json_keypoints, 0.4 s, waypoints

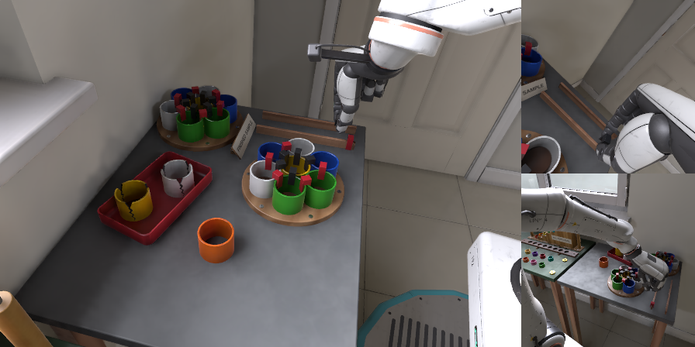R 495 -169 84, 1 -6 -100, 35 -94 7, 0, tips 22 51 176, 24 82 177, 9 63 90, -14 60 80, -31 59 72. Base. Camera 432 476 493, 25 -70 -67, -93 -37 5
{"arm": {"points": [492.8, -161.0, 204.1, 491.1, -159.4, 83.8, 498.0, -178.1, 85.1], "thumb": [21.7, 51.5, 175.7], "index": [23.5, 81.9, 177.4], "middle": [9.0, 63.4, 89.6], "ring": [-14.4, 59.5, 80.0], "little": [-31.2, 58.9, 72.5]}, "base": [0.0, 0.0, 0.000]}

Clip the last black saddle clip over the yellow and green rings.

{"arm": {"points": [498.9, -103.3, 223.6, 496.9, -100.8, 103.3, 509.0, -116.7, 104.4], "thumb": [23.7, 72.5, 168.0], "index": [26.5, 61.5, 169.3], "middle": [8.9, 63.9, 89.0], "ring": [-14.3, 61.4, 79.0], "little": [-30.5, 58.5, 72.7]}, "base": [-0.1, 0.0, 0.000]}
